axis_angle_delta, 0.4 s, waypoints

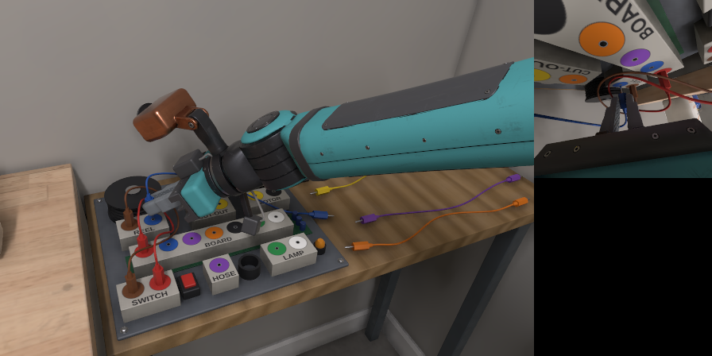R 569 465 60, 32 77 -56, -92 38 0, 13. Camera 52 408 461, 80 -18 -57, -18 -98 5

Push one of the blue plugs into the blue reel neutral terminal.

position: 0.0 0.0 -0.8; gripper: 0.0
